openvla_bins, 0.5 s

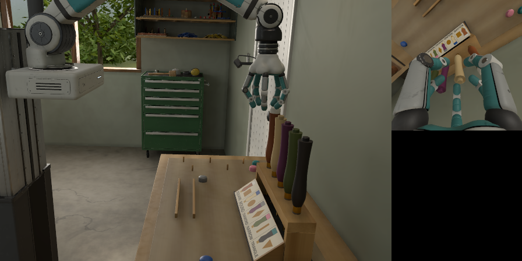R 214 -84 1042, 1 96 27, 100 -2 4, 56, tips 0 -36 146, 34 -11 146, 21 29 147, -21 29 147, -34 -11 147. Base. Camera 1418, 3 -96 -27

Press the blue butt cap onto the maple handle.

58 215 84 130 129 129 90 128 128 128 128 128 128 128 128 128 128 128 128 128 128 128 128 128 128
